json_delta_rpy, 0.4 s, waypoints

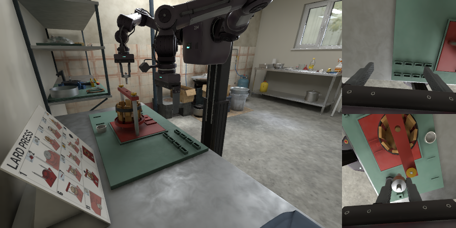R 519 -151 324, 0 0 -100, 97 -24 0, 31. L 505 331 264, 0 0 -100, 0 -100 0, 110. Base. Camera 785 830 451, -48 -80 -36, -86 51 0

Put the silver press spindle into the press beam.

{"right": {"position": {"x": 27.8, "y": 89.5, "z": 9.3}, "rotation": {"roll": 0.0, "pitch": 0.0, "yaw": 46.6}, "grip": 0.00}, "left": {"position": {"x": 0.1, "y": 0.4, "z": -0.1}, "rotation": {"roll": 0.0, "pitch": -0.1, "yaw": 0.0}}}
